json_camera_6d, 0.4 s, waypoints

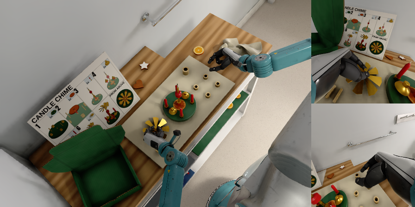R 235 -161 1166, -69 37 62, -7 -89 45, 12, tips 16 28 124, 15 66 126, 6 43 74. L 0 108 1213, 14 -42 89, 99 2 -15, 0, tips 15 -36 124, 16 -58 125, 7 -44 66. Base. Camera 2027, -12 -45 -88
{"right": {"position": [0.235, -0.161, 1.166], "rotation": [-0.722, -0.270, -0.637, -0.069, -0.888, 0.454], "gripper": 0.012, "thumb": [0.016, 0.028, 0.124], "index": [0.015, 0.066, 0.126], "middle": [0.006, 0.043, 0.074]}, "left": {"position": [0.000, 0.108, 1.213], "rotation": [-0.040, -0.905, -0.423, 0.989, 0.024, -0.145], "gripper": 0.000, "thumb": [0.015, -0.036, 0.124], "index": [0.016, -0.058, 0.125], "middle": [0.007, -0.044, 0.066]}, "base": [0.000, 0.000, 0.000]}

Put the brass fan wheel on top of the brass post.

{"right": {"position": [0.235, -0.162, 1.166], "rotation": [-0.728, -0.277, -0.627, -0.062, -0.884, 0.463], "gripper": 0.012, "thumb": [0.016, 0.027, 0.124], "index": [0.015, 0.066, 0.126], "middle": [0.006, 0.043, 0.073]}, "left": {"position": [0.021, 0.064, 1.145], "rotation": [-0.040, -0.905, -0.423, 0.989, 0.026, -0.148], "gripper": 0.000, "thumb": [0.016, -0.046, 0.121], "index": [0.018, -0.048, 0.121], "middle": [0.007, -0.045, 0.063]}, "base": [0.000, 0.000, 0.000]}
